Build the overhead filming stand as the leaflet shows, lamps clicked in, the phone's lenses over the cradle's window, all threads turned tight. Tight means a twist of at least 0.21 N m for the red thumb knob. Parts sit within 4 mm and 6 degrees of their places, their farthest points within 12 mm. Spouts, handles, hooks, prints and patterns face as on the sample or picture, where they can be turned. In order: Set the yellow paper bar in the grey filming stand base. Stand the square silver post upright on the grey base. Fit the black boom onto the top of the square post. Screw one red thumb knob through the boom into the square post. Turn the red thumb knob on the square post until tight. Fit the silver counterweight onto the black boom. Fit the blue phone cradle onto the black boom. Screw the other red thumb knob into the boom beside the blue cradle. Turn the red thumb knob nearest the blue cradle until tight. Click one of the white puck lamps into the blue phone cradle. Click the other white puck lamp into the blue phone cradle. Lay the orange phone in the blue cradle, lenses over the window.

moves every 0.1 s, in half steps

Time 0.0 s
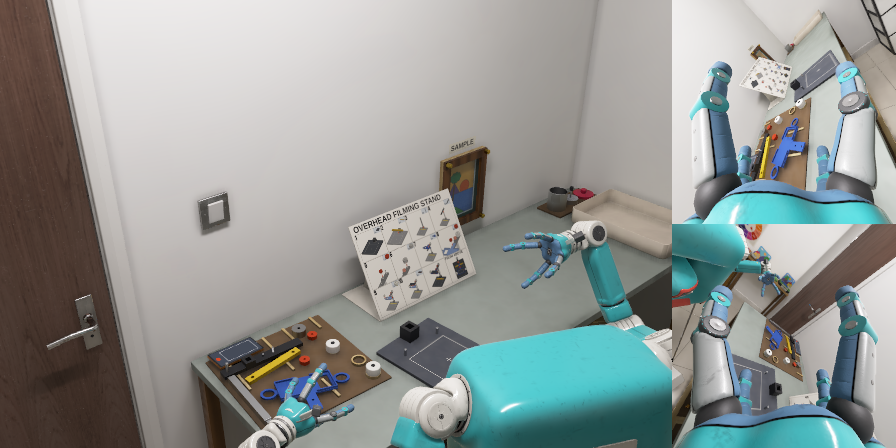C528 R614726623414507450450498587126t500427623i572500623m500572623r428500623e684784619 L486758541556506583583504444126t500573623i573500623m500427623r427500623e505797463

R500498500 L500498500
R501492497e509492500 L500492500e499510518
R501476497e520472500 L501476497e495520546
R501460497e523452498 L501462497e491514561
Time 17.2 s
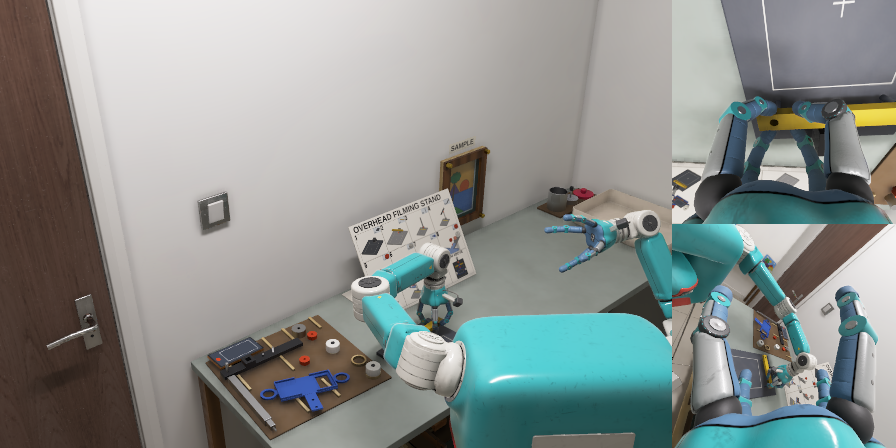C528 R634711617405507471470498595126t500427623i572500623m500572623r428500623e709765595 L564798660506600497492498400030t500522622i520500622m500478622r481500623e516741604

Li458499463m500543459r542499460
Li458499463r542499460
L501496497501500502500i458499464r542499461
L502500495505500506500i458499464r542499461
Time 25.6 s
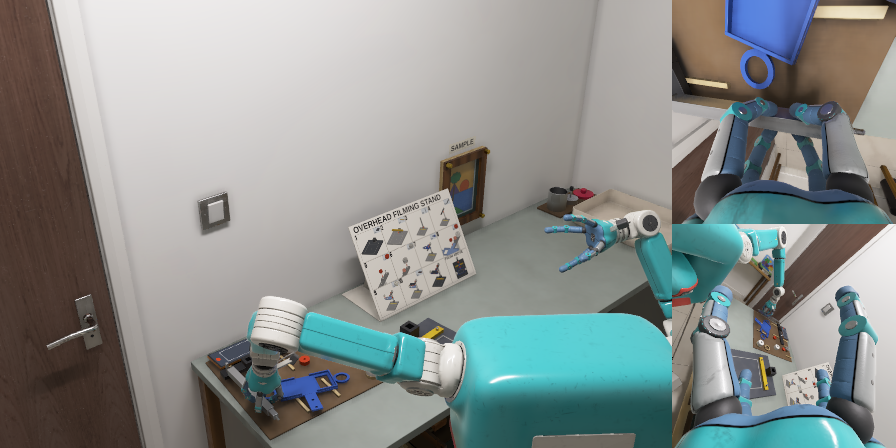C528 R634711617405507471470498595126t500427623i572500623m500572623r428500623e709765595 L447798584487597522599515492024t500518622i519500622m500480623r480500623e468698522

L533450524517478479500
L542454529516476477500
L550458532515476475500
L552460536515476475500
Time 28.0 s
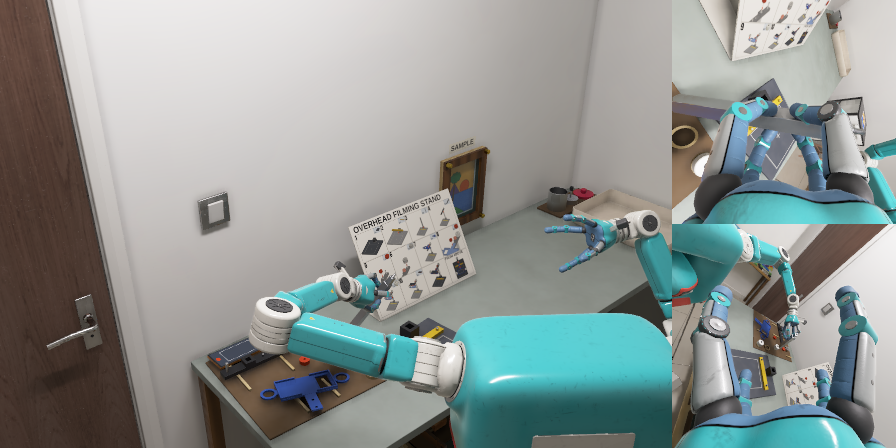C528 R634711617405507471470498596126t500427623i572500623m500572623r428500623e709765595 L524758641556550566507418556024t500518622i519500622m500480623r480500623e463712541

L561480542498490466500e505524555
L561480542497490464500
L558488540494492463500
L554490537495494465500
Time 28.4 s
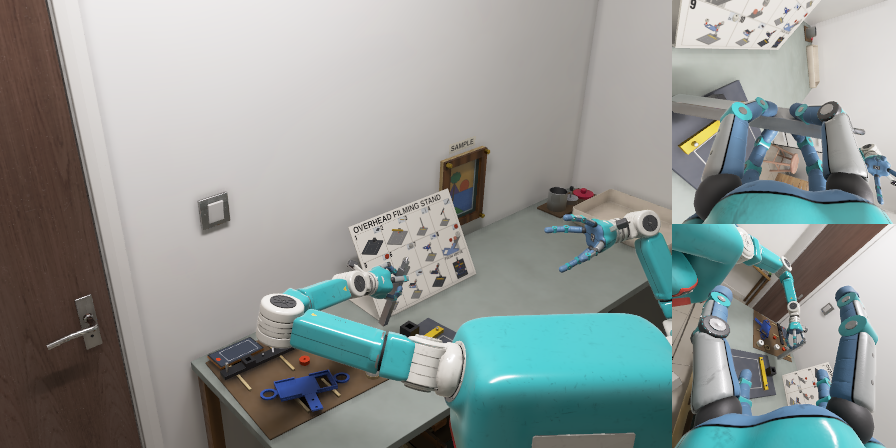C528 R634711617405507471470498596126t500427623i572500623m500572623r428500623e709765595 L536755649563538568484421559024t500518622i519500622m500480622r480500623e465718553

L545498532496494467500
L538506525495496469500
L525510515495498476500
L513508509497498484500
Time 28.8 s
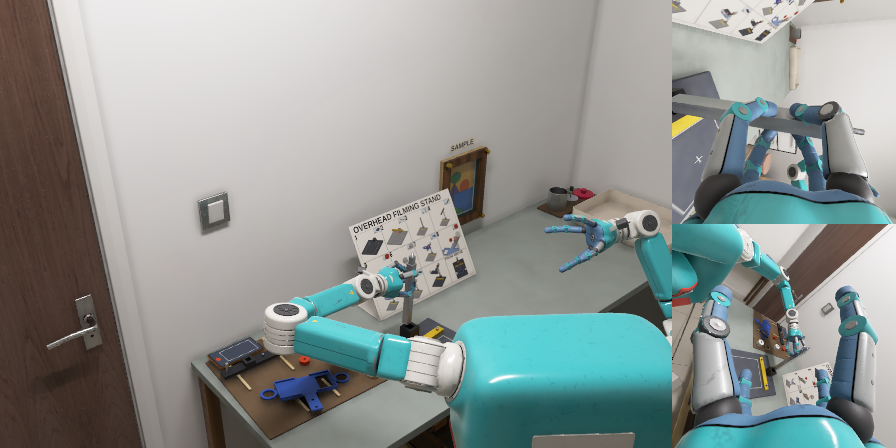C528 R634711617405507471470498596126t500427623i572500623m500572623r428500623e709765595 L544757656568525569463430561024t500518622i519500622m500480622r480500623e467729560

L507504501498498492500
hold
L501496497502500499500
hold
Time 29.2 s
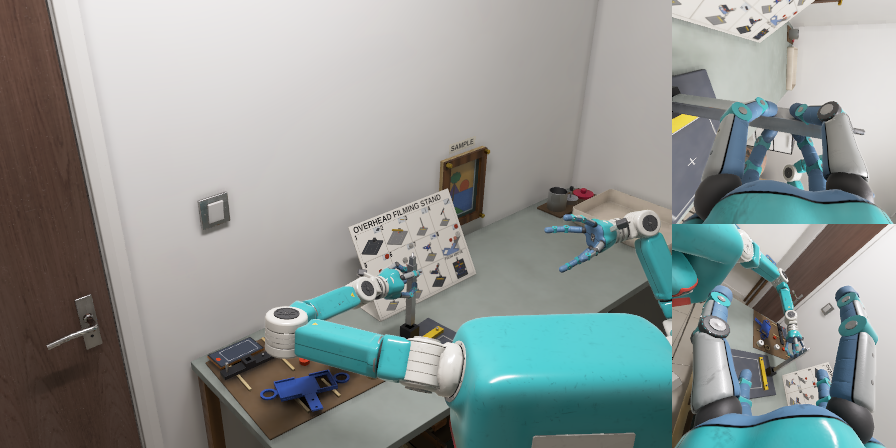C528 R634711617405507471470498595126t500427623i572500623m500572623r428500623e709765595 L545757656568523569461431561024t500518622i519500622m500480622r480500623e467732561

hold
hold
hold
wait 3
L499496498497506499500
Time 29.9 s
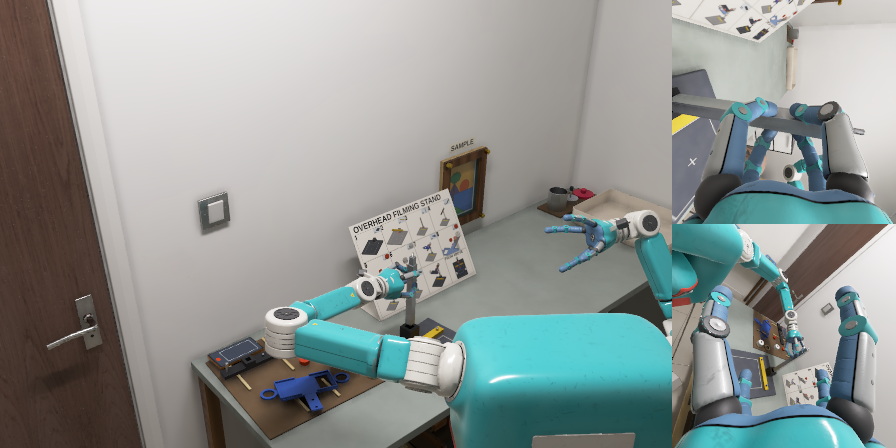C528 R634711617405507471470498595126t500427623i572500623m500572623r428500623e709765595 L545757656569523569462431561024t500518622i519500622m500480622r480500623e467732561

L497496497497512499500
L496500495497510499500
L497502497499506498500
L501504497t500469477m499543461
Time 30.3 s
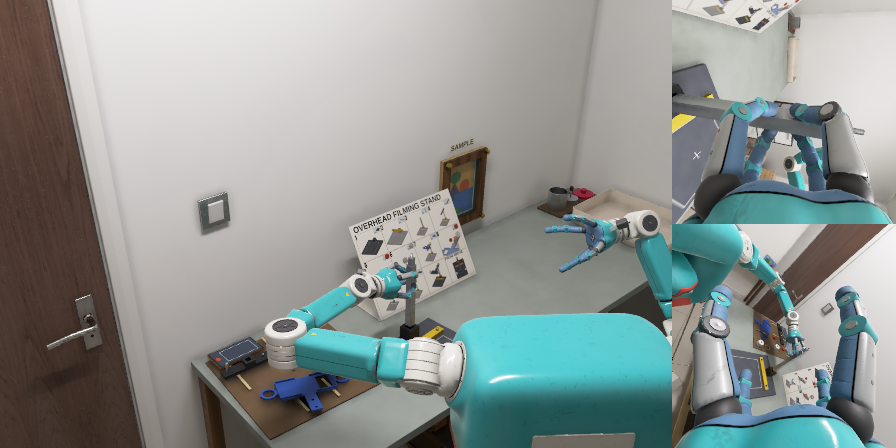C528 R634711617405507471470498595126t500427623i572500623m500572623r428500623e709765595 L544758656573523564465432565024t500518622i519500622m500480622r480500623e467739560

L501506497
L499506498
L499508498
L501504497
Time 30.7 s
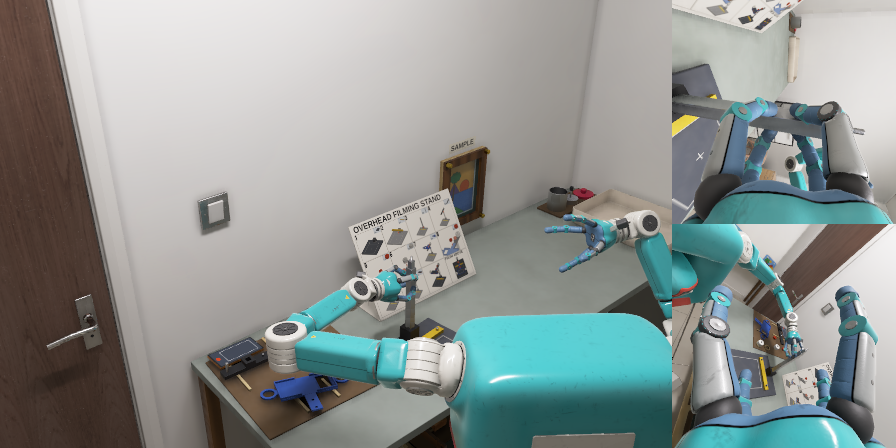C528 R634711617405507471470498595126t500427623i572500623m500572623r428500623e709765595 L544760656573523564465432565024t500518622i519500622m500480622r480500623e467741560

L501500497
hold
hold
L501510497
L501524497
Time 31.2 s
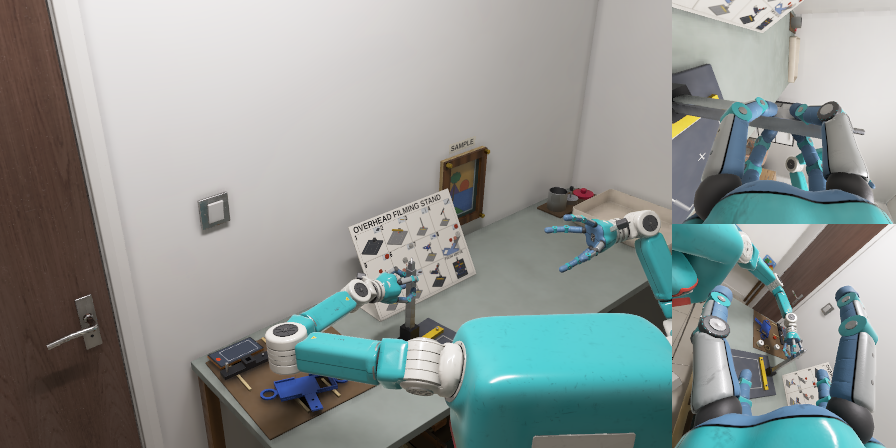C528 R634711617405507471470498595126t500427623i572500623m500572623r428500623e709765595 L544762656573523564465432564024t500518622i519500622m500480622r480500623e467742560

L501530497
L501532497
L501530497
L499526498
